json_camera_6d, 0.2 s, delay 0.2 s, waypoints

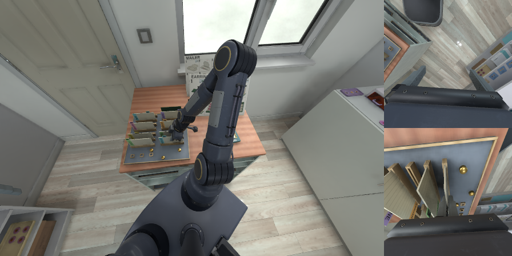R -121 63 768, -42 54 73, 9 82 -56, 3. L -608 240 387, 0 56 83, -69 60 -40, 110. Base. Head -46 56. Camera 756, 0 -56 -83
{"right": {"position": [-0.121, 0.063, 0.768], "rotation": [0.902, 0.174, 0.396, 0.087, 0.824, -0.560], "gripper": 0.003}, "left": {"position": [-0.608, 0.240, 0.387], "rotation": [0.719, 0.575, -0.390, -0.695, 0.596, -0.404], "gripper": 0.110}, "base": [0.000, 0.000, 0.000], "head": [-0.803, 0.975]}

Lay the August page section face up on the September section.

{"right": {"position": [-0.111, 0.035, 0.727], "rotation": [0.901, 0.174, 0.396, 0.087, 0.825, -0.559], "gripper": 0.000}, "left": {"position": [-0.608, 0.240, 0.387], "rotation": [0.719, 0.575, -0.389, -0.695, 0.596, -0.404], "gripper": 0.110}, "base": [0.001, 0.000, 0.001], "head": [-0.802, 0.975]}
